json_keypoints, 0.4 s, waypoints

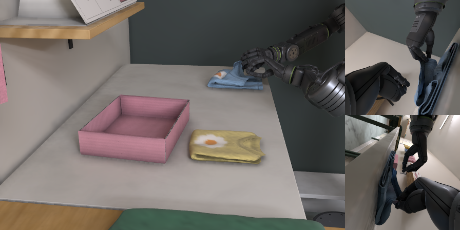R 531 -140 52, 91 22 -35, -8 93 37, 0, tips 13 32 105, 18 44 106, 5 45 107, -11 38 102, -23 40 91. L 492 -36 58, 90 7 -43, -43 36 -83, 0, tips 11 -38 100, 21 -43 106, 2 -44 105, -11 -47 102, -24 -48 92. Base. Camera 342 1315 429, 28 -89 -37, -95 -30 -1
{"right": {"points": [422.2, -166.2, 94.2, 532.1, -149.3, 47.9, 530.5, -130.8, 55.4], "thumb": [13.3, 32.0, 105.2], "index": [18.1, 44.0, 106.1], "middle": [5.2, 44.6, 106.7], "ring": [-10.5, 38.5, 102.2], "little": [-23.2, 39.8, 91.2]}, "left": {"points": [384.2, -45.0, 110.3, 487.7, -32.6, 50.0, 496.3, -39.7, 66.6], "thumb": [11.0, -37.9, 100.1], "index": [21.1, -43.3, 105.9], "middle": [2.3, -44.1, 104.7], "ring": [-10.7, -47.4, 102.4], "little": [-23.8, -48.0, 92.1]}, "base": [0.0, 0.0, 0.000]}

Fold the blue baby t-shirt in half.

{"right": {"points": [422.3, -166.7, 94.5, 532.2, -149.7, 48.3, 530.6, -131.2, 55.8], "thumb": [18.9, 72.2, 79.6], "index": [15.1, 19.5, 92.6], "middle": [4.3, 31.6, 98.8], "ring": [-10.5, 38.3, 102.1], "little": [-23.1, 40.3, 91.7]}, "left": {"points": [388.7, -52.6, 119.8, 477.5, -37.0, 37.3, 501.9, -52.9, 73.7], "thumb": [9.0, -19.0, 102.5], "index": [20.8, -59.5, 107.1], "middle": [3.2, -58.1, 105.4], "ring": [-10.7, -58.4, 103.2], "little": [-22.9, -59.4, 92.2]}, "base": [0.1, 0.1, 0.000]}
